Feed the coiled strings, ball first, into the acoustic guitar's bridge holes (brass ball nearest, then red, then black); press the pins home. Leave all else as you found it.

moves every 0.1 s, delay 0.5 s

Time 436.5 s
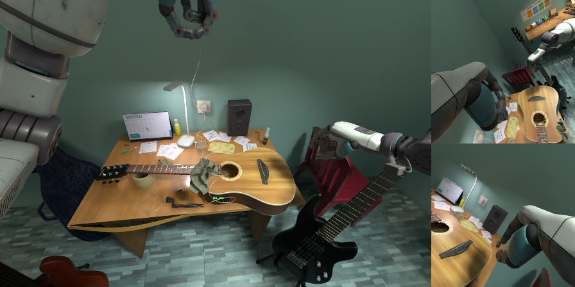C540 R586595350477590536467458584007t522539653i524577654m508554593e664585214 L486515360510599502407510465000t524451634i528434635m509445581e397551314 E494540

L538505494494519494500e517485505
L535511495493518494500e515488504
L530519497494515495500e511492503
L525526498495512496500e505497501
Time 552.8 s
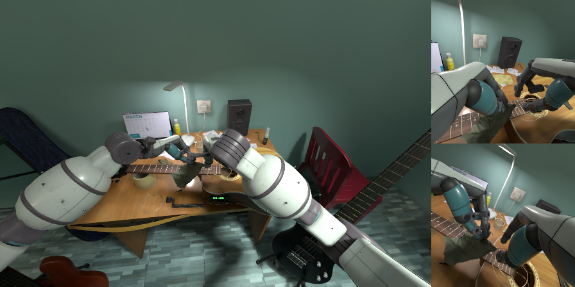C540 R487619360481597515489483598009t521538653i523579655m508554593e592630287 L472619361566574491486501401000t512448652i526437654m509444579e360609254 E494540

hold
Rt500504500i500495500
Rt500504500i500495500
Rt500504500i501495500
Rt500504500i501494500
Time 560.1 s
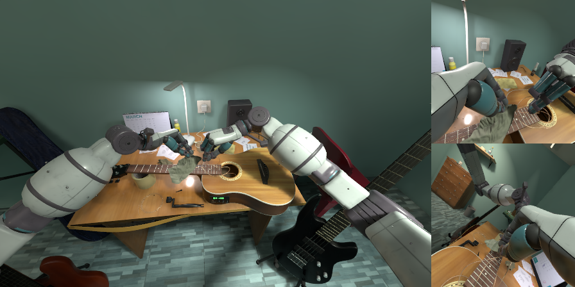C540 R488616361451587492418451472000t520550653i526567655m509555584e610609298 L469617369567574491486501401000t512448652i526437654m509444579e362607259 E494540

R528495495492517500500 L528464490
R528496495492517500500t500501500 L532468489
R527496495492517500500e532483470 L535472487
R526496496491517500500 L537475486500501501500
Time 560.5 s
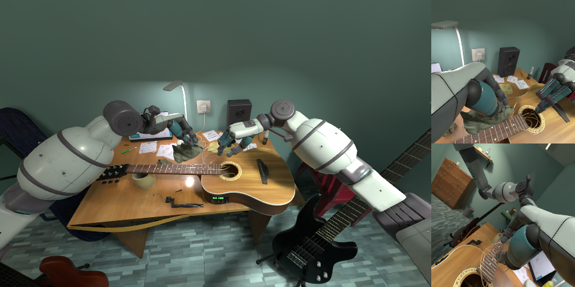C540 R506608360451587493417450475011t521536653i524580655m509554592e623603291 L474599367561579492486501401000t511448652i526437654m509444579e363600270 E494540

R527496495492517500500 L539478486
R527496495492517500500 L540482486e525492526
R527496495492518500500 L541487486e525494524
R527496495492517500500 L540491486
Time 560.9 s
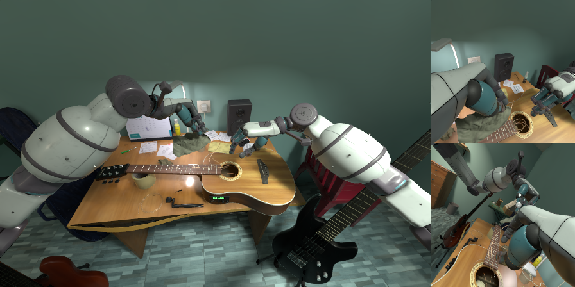C540 R519606358450586494413450504012t521535653i523581655m509554593e636599279 L485582363558581493487501401000t511447652i526438654m509444579e369594280 E494540

R527496495492517500500 L540496486
R527496495492517500500 L540499486
R526496495492517499500 L540503487
R526495495492517499500 L536507488
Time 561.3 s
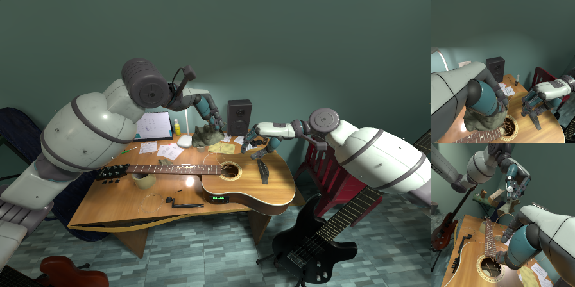C540 R528605357449586496416452527011t521536653i523581655m509554593e649591268 L499574359557582492486501401000t511447652i526438654m509444579e379592291 E494540

R526495495492517500500 L530512490
R527496495492518500500 L521519493e513510501
R526496495492517499500 L513527495e505514495
R526495495491517499500 L506533498e499519489
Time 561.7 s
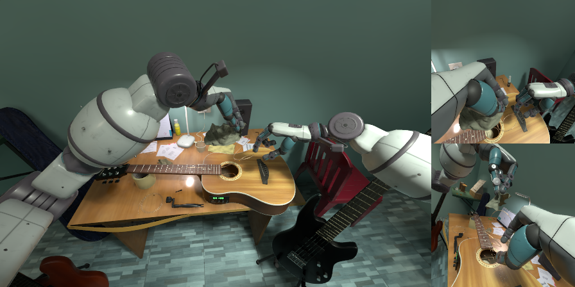C540 R541603355449586498427458555011t521536653i523581655m509554593e659579256 L517571353557582492486501401000t511447652i526438654m509444579e390591299 E494540

R526496495491517500500 L502537499e496522485
R527496495492517500500 L500538500e494521484
R527496495492517499500 L500538499e494520483
R527495495492517499500 L499538499e494520483
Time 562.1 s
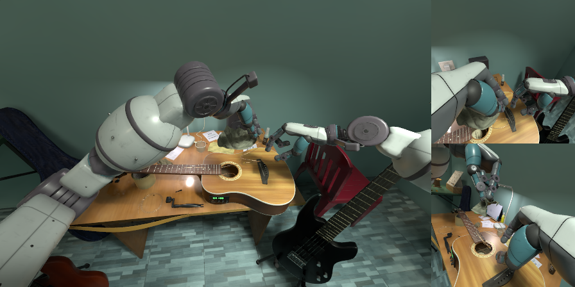C540 R551601353449586500443466575011t521536653i523581655m509554593e666562246 L529576349557582492486501401000t511447652i526438654m509444579e399594303 E494540

R522495497493515499500 L497536500500499499500e493519482
R513499498496509499500 L495534500500498499500
L492529500501498498500
L489526500501497497500
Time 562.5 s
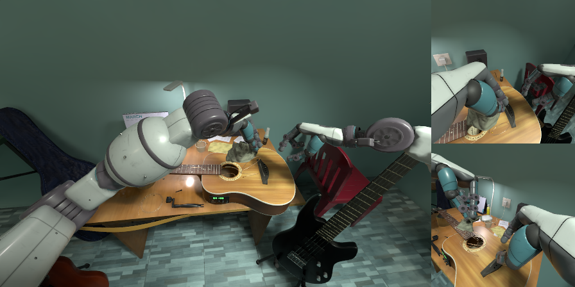C540 R562599351450586502463477590011t521536653i523581655m509554593e670544238 L531590348557582492486501401000t511447652i526438654m509444579e398601298 E494540

L487525500502496497500
L487523499502496497500
L486523499502497497500e486512477
L486524500501497497500e486511477
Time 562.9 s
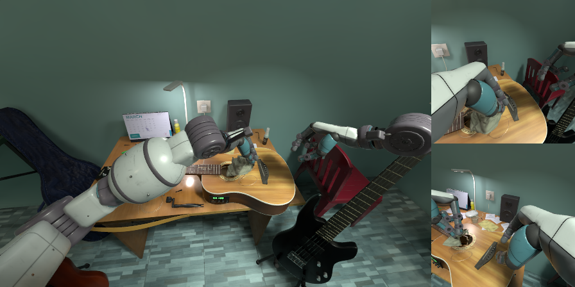C540 R571598350451587503481486597011t521536653i523581655m509554593e670531233 L530604348558581493487501401000t511447652i526439654m509444579e396609291 E494540

L486523500501497497500e487511477
L487521500501497497500e488511478
R495503500 L486518500501498498500
R484509499 L485515500
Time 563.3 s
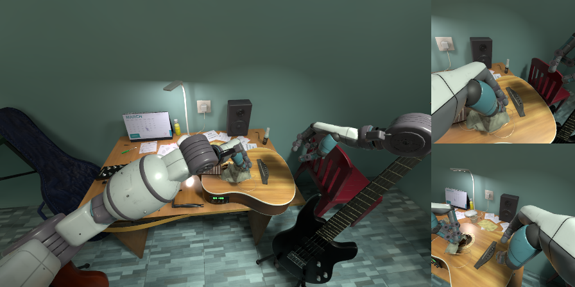C540 R571598350452587503481486597011t521536653i523581655m509554593e670531233 L526614348561579497491503400000t511447652i526439654m509444579e391616281 E494540

R474516498 L484513500
R470519498 L484512500
R469519497 L484511501
R469519497 L484510501
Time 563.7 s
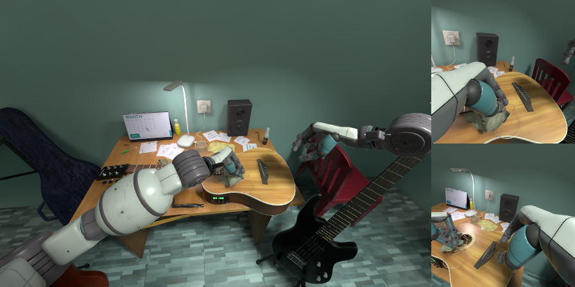C540 R571598350452587503481486597011t521536653i523581655m509554593e670531233 L520623348564577501495505400000t511447652i526439654m509444579e385620272 E494540

R469519497 L487509500
R469519497e492540517 L493506499
R469518497 L497503500500499500500
R469518498500500500500 L500501500
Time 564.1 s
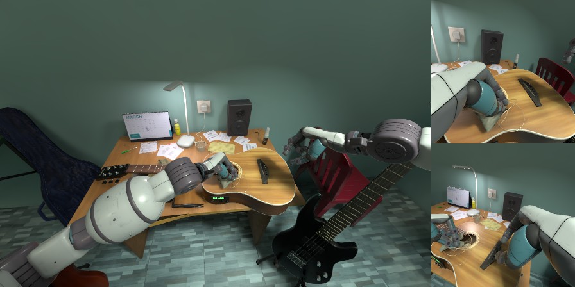C540 R563603349452587503481486597011t521536653i523581655m509554593e670542237 L514629347564576501496505400000t511447652i526439654m509444579e380621266 E494540

R473516498
R485509499
hold
R500500499 Li502509496
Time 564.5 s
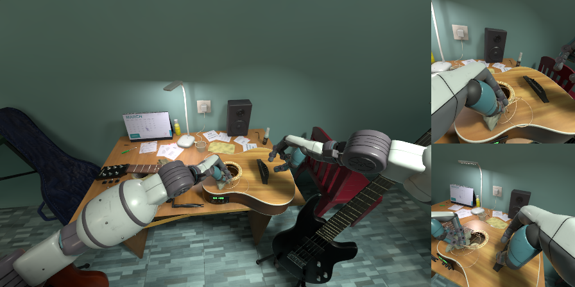C540 R550611348452587503481486597011t521536653i523581655m509554593e668558244 L509632348565576502496506400000t511447652i526439654m509444579e376620263 E494540

hold
hold
R500500501 Lt511482494i502511494
hold
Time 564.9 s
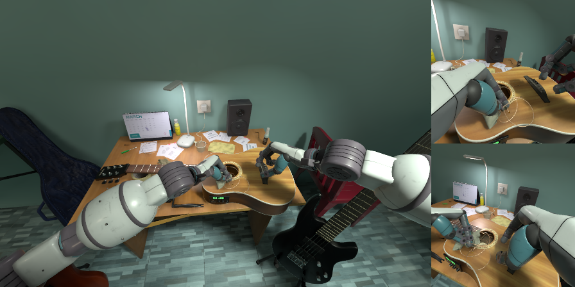C540 R540617347452587503481486597011t521536653i523581655m509554593e663572249 L509632347564576502497506400000t513440650i527449650m509443578e376621262 E494540

hold
hold
Lt511482493
hold
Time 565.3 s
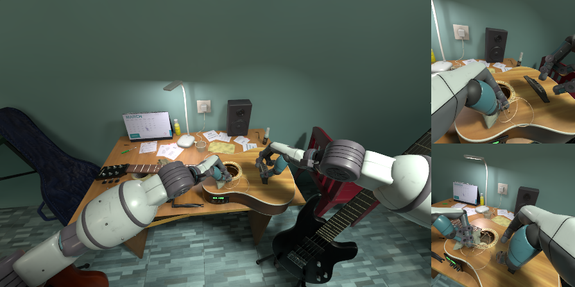C540 R540617347452587503481486597011t521536653i523581655m509554593e663572249 L509632348564576502497506400000t512440650i527448651m509443578e376621262 E494540

hold
hold
hold
hold
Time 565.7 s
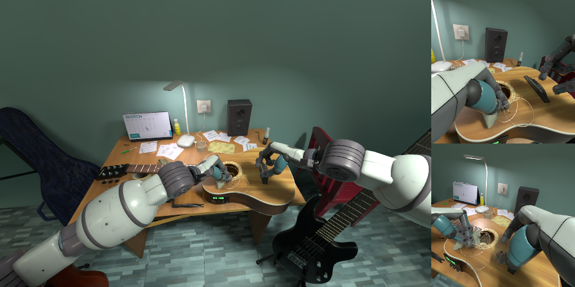C540 R540617347452587503481486597011t521536653i523581655m509554593e663572249 L509632348564576502497506400000t512440650i528449650m509443579e376621262 E494540

L493498500e492493498
L487497499
L483496499
L483499498
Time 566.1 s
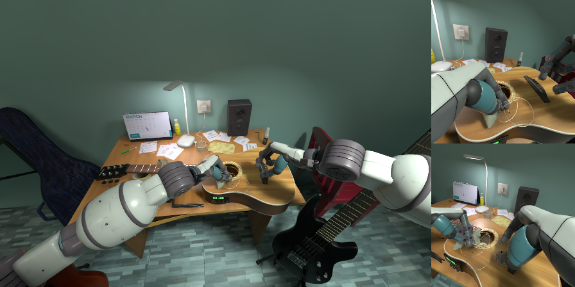C540 R540617347452587503481486597011t521536653i523581655m509554593e663572249 L509632348564576502497506400000t512439650i528449650m509443579e376621262 E494540

L483499500
L483501500
L483502500
L483502499
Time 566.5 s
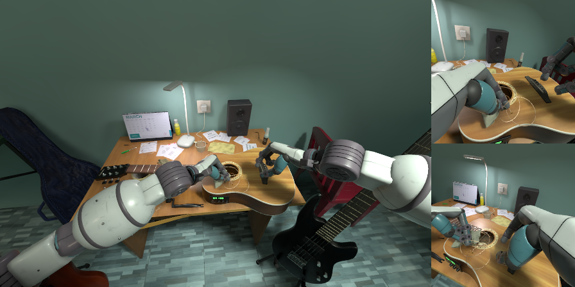C540 R540617347452587503481486597011t521536653i523581655m509554593e663572249 L507631348564576502497506400000t512439650i528449650m509443579e374619262 E494540

L483502499
L484502499e486490492
L489502500
hold
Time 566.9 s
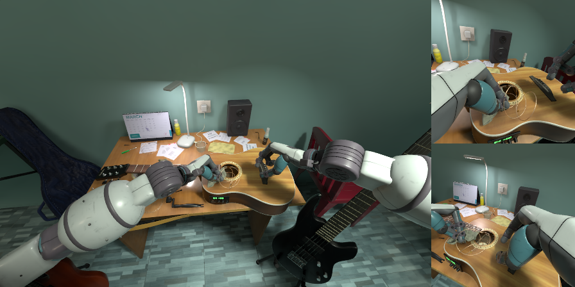C540 R540617347452587503481486597011t521536653i523581655m509554593e663572249 L501631347564576502497506400000t512439650i528449650m509443579e369616258 E494540

hold
hold
hold
hold
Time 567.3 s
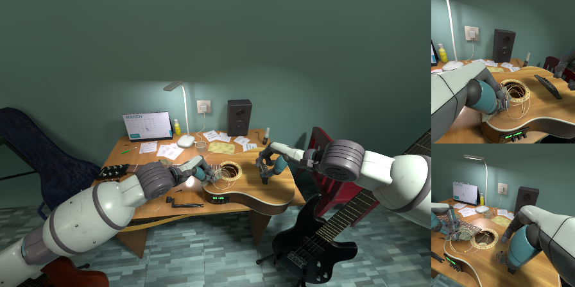C540 R540617347452587503481486597011t521536653i523581655m509554593e663572249 L494632347564576502497506400000t512439650i528449650m509443579e363613254 E494540

hold
hold
R484498502501495500500i500497500
R467496505503489500500t500503501i500496500
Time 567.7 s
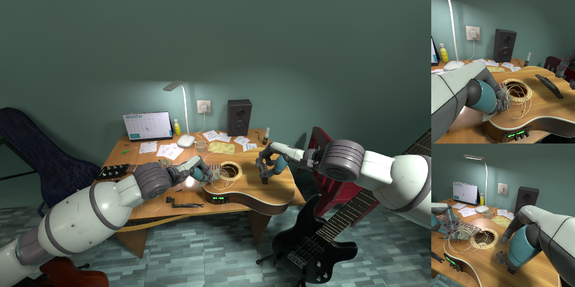C540 R540617347452587503481486597011t521536653i523581655m509554593e663572249 L492632347565576502497506400000t512439650i528449650m509443579e362612254 E494540

R456495507505486500500
R457494508505486500500t500504500
R458495506505486500500i501496499m500500499
R458494506505486500500i500499500m499500500
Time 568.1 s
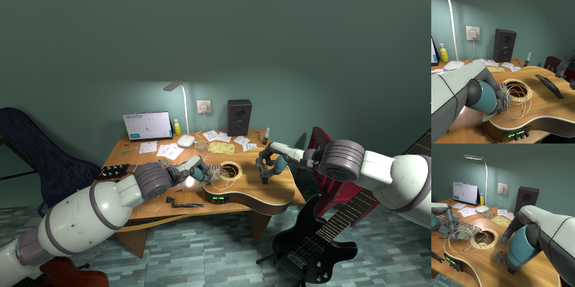C540 R540617347452587503481486597011t521536653i523581655m509554593e663572249 L492632347564576502497505400000t512439650i528449650m509443579e362612254 E494540

R460496506505486500500e475518532
R462497506504487501500
R471503504503492501500
R479509501i500499499
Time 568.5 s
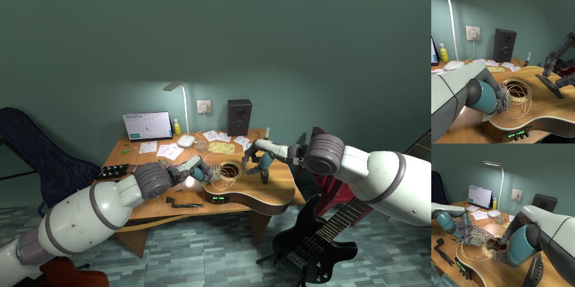C540 R525615349452588500465481592007t521539654i523577656m509554593e656584259 L492632347564576502497505400000t512439650i528449650m509443579e362612254 E494540

R486513499
R488513499
R492509499
hold
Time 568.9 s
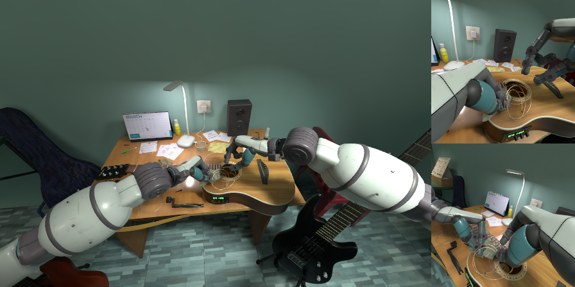C540 R509613351452588496448475582004t521541653i524576656m508554593e645592272 L492632347564576502497506400000t512439650i528449650m509443579e362612254 E494540

hold
hold
hold
R498503500
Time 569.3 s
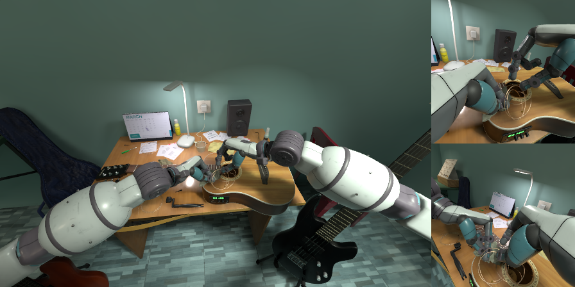C540 R502617351452588496446474580004t521541653i524575655m508555593e640598275 L492632347564576502497506400000t512439650i528449650m509443579e362612254 E494540

R496507500
R494510500
R495509500
R497506499
hold
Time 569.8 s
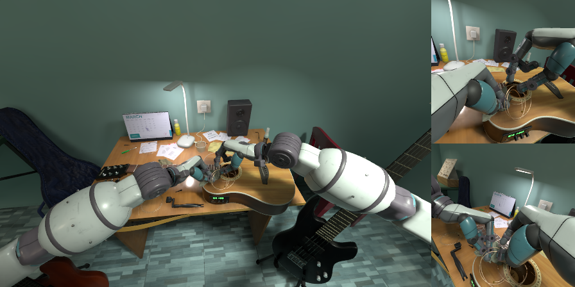C540 R501619351452587496446474580004t521541653i524575655m508555593e639599275 L492632347564576502497506400000t512439650i528449650m509443579e362612254 E494540

hold
hold
Rt500503500i500498500
Rt500504500i500497500
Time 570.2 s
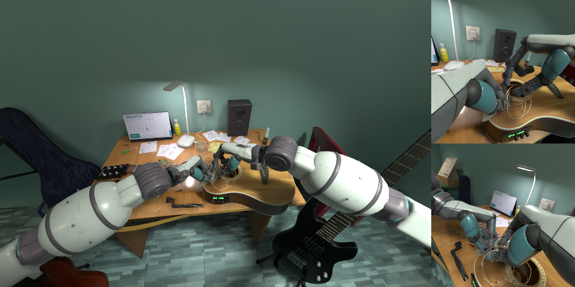C540 R499622351452587496446474580004t521541653i524575655m508555593e638601275 L492632347564576502497505400000t512439650i528449650m509443579e362612254 E494540

Rt500504500
Rt500504500i500496500
Rt500504500
Rt500504500i500496500m501500500
Rt500504500i501496500
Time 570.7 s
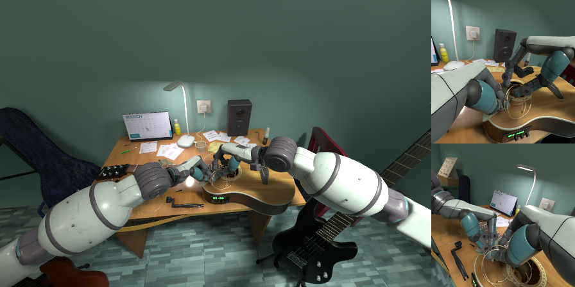C540 R499622351452587496446474580002t521542653i524574655m508555593e638602275 L492632347564576502497506400000t512439650i528449650m509443579e362612254 E494540

Rt500504500i501496500
Rt500504500i501496500
Rt500505500i501496500
Rt499506500i500495499
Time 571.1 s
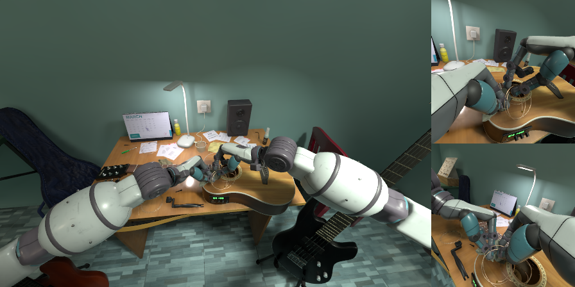C540 R499622351452587496446474580000t521546653i524570655m508555593e638602275 L492632347564576502497506400000t512439650i528449650m509443579e362612254 E494540

Ri500494499
Rt500507498i500493498m500500499
Rt501513495i502487496m500499496
Rt502518493i503482493
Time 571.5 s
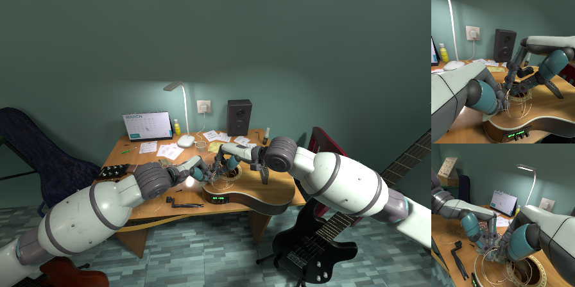C540 R499622351452587496446474580000t522550654i525567655m509555593e638602275 L492632347564576502497506400000t512439650i528449650m509443579e362612254 E494540

R501500500m500500496
R505497499i503483494m500500496
R511495498m500500496
R515494498m500500496
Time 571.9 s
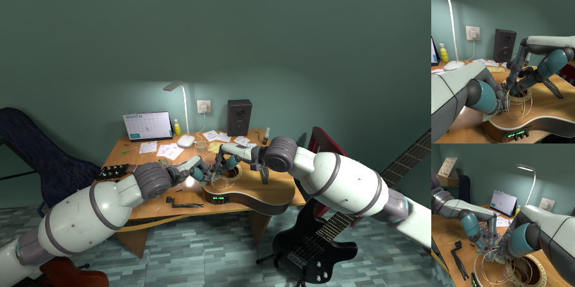C540 R499622351452587496446474580000t521551655i525566655m509555593e638601275 L492632347564576502497506400000t512439650i528449650m509443579e362612254 E494540

R516494499m500500496
R516494502m500500496
R516495503m500500496
R517496504m500500497
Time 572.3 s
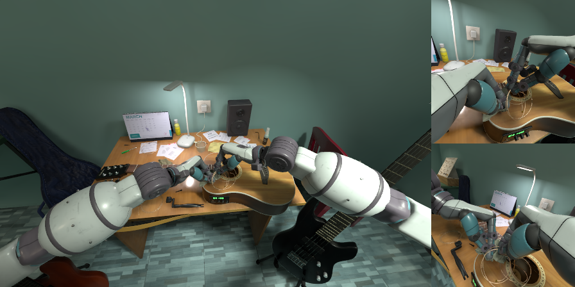C540 R499622351452587496446474580000t520552654i525566655m509554588e638601275 L492632347565576502497505400000t512439650i528449650m509443579e362612254 E494540

R517496504m500501497
R512497503
Rm500502499
hold
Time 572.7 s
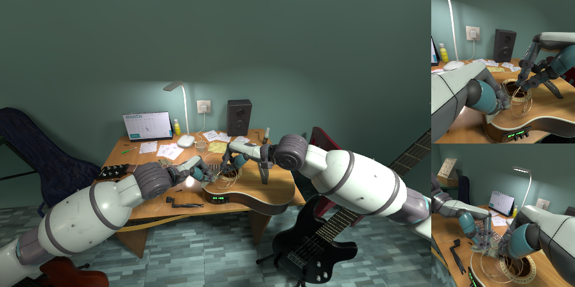C540 R506619351452587496446474580000t520551654i525565655m509554582e643597272 L492632347565576502497506400000t512439650i528449650m509443579e362612254 E494540

hold
hold
Rt502501499i499500500m500498505
Rm500498509
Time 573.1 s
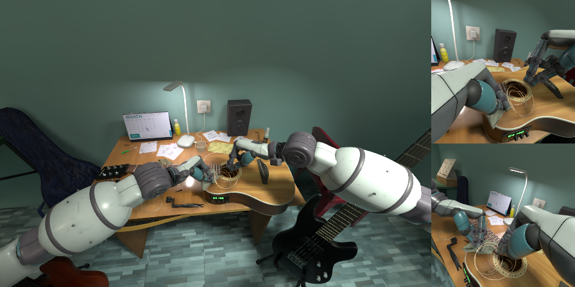C540 R512618352452587496446474580000t520551654i525564655m509555579e647592269 L492632347564576502497505400000t512439650i528449650m509443579e362612254 E494540

Rt501501499m500498510
Ri500499500m500500508
Rt501503499i501498499
hold
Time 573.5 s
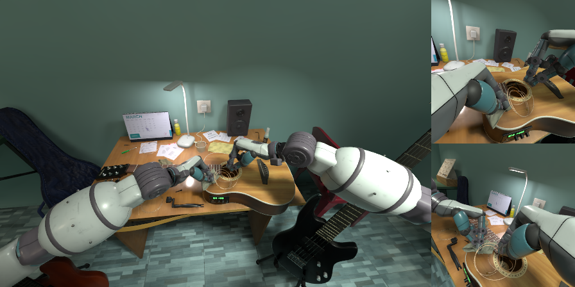C540 R512618352452587496446474580000t520551654i525564655m509556579e647592269 L492632347564576502497505400000t512439650i528449650m509443579e362612254 E494540

Ri500499500
Rt501503499i500502500m500500501
hold
Rm500500501
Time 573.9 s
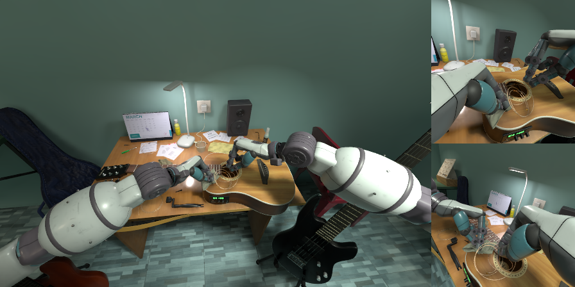C540 R512618352452587496446474580000t520549654i525566655m509554590e647592269 L492632347564576502497505400000t512439650i528449650m509443579e362612254 E494540

Rt501503499
hold
hold
hold
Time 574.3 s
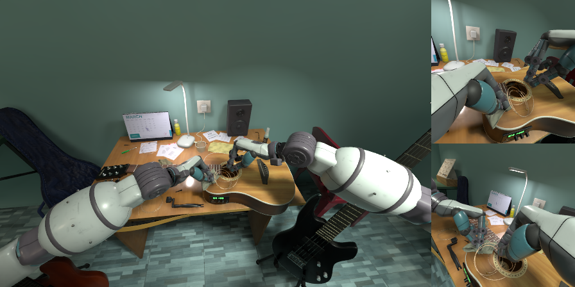C540 R512618352452587496446474580000t520548654i526564655m509554592e647592269 L492632347564576502497506400000t512439650i528449650m509443579e362612254 E494540

hold
hold
hold
hold
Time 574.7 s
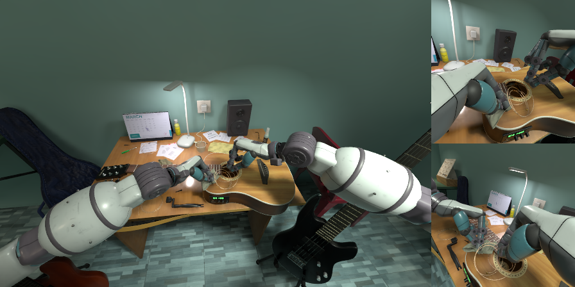C540 R512618352452587496446474580000t520547654i526563655m509554592e647592269 L492632347564576502497506400000t512439650i528449650m509443579e362612254 E494540

hold
Ri500503501
hold
hold
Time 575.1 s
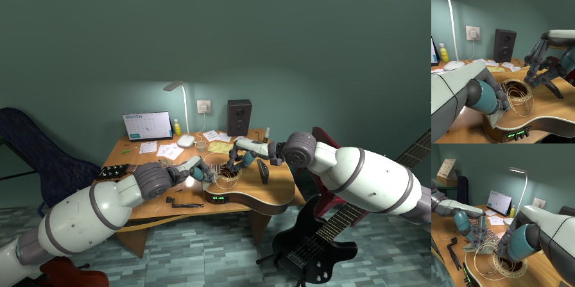C540 R512618352452587496446474580000t520547654i526563655m509554592e647592269 L492632347564576502497506400000t512439650i528449650m509443579e362612254 E494540

Rt500505498i500499499m500500499
R502498500i500497499m500500498 L500498501
R516490502t500498499i499504500m500500499 L500489502
R531481505t501486500i498517501m500500501 L501478504
